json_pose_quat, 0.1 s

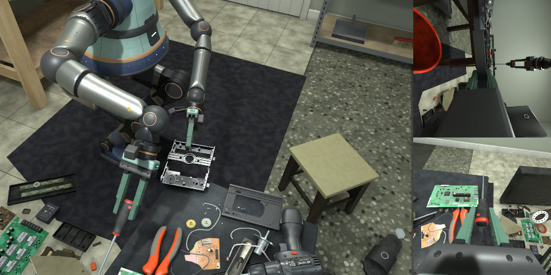R 452 -691 167, 0 -72 -70, -100 -1 0, 30. L 441 -317 14, 31 -94 -16, 3 -15 99, 20. Camera 766 -1006 865, -24 64 -73, 92 39 4
{"right": {"position": [0.452, -0.691, 0.167], "rotation": [0.275, 0.655, -0.649, 0.275], "gripper": 0.030}, "left": {"position": [0.441, -0.317, 0.014], "rotation": [0.640, 0.752, 0.116, 0.110], "gripper": 0.020}}

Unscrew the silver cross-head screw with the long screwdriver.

{"right": {"position": [0.451, -0.698, 0.117], "rotation": [0.270, 0.656, -0.651, 0.271], "gripper": 0.020}, "left": {"rotation": [0.641, 0.750, 0.115, 0.111], "gripper": 0.000}}
